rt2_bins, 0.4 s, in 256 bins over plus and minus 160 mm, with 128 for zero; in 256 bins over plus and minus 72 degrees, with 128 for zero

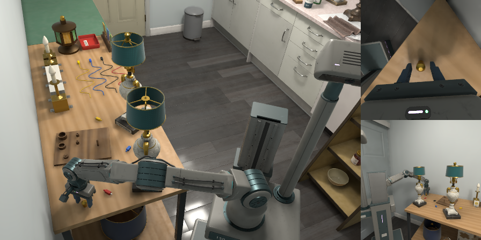R 168 -655 27, 0 1 -100, -6 -100 0, 48. Base. Camera 798 -110 1204, -72 -17 -67, -28 96 5

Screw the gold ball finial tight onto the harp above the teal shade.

0 129 128 128 128 128 128 255 128 128 128
